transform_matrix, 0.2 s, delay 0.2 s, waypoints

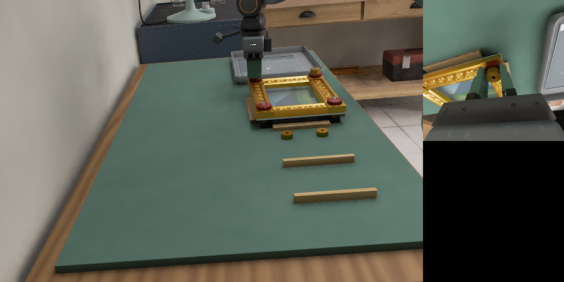R 627 -22 89, 0 0 -100, 19 -98 0, 26. Base. Camera 359 1165 448, 30 -86 -42, -95 -29 -8
matrix: 0.983 0.185 0.002 0.627 0.185 -0.983 0.003 -0.022 0.003 -0.002 -1.000 0.089; gripper: 0.026
base: 0.000 0.000 0.000

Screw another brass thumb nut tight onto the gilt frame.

matrix: 0.983 0.186 0.003 0.627 0.186 -0.983 0.003 -0.022 0.003 -0.002 -1.000 0.090; gripper: 0.031
